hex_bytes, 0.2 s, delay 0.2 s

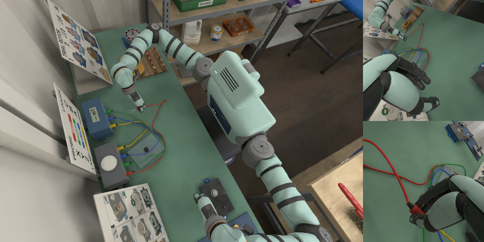R -134 794 455, -7 99 9, 64 12 -76, 9, tips 13 28 104, 18 49 105, 4 49 105. L 140 657 -1, 0 100 0, 43 -1 -90, 23, tips 13 -21 104, 18 -57 105, 3 -57 105. Base. Camera 859, 9 90 43, 99 -10 0

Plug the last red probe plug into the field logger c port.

6916AB88580881A8B5FE7800800800800800800800800800800800800800800800B50800800800800800800800800800800800800
